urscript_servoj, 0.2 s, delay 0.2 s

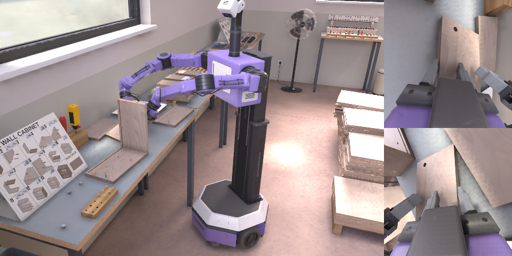R joints 84 49 80 74 -47 -58 11, 641 -226 873, 26 51 -82, 35 -84 -42, 47. L joints 97 -1 63 77 -99 -59 140, 589 -105 871, 55 -17 -82, 36 -83 42, 47. Torso joints 739. Base. Camera 1142 1575 1663, -42 -80 -42, -89 46 1
servoj([1.4705, 0.8520, 1.3994, 1.2900, -0.8124, -1.0149, 0.1858]) # right
rq_move(127) # right
servoj([1.6849, -0.0102, 1.1002, 1.3508, -1.7285, -1.0358, 2.4399]) # left
rq_move(129) # left
set_torso([0.739])
set_base([0.000, 0.000, 0.0000])

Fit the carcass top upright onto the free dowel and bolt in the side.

servoj([1.5775, 0.9589, 1.2498, 1.5892, -1.0950, -0.7584, 0.6037]) # right
rq_move(135) # right
servoj([1.6755, 0.1271, 1.1225, 1.4283, -1.7636, -0.8347, 2.0959]) # left
rq_move(135) # left
set_torso([0.738])
set_base([0.000, 0.000, 0.0002])
